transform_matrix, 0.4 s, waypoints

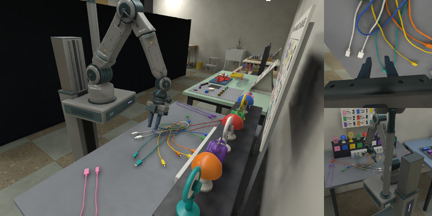R 432 -75 80, -8 -34 -94, 97 -23 0, 31. Camera 729 -751 526, -32 85 -42, 93 37 4
matrix: 0.213 0.974 -0.079 0.432 0.911 -0.227 -0.344 -0.075 -0.352 0.001 -0.936 0.080; gripper: 0.031

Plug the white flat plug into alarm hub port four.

matrix: 0.567 0.795 -0.217 0.370 0.745 -0.607 -0.276 -0.093 -0.351 -0.005 -0.936 0.064
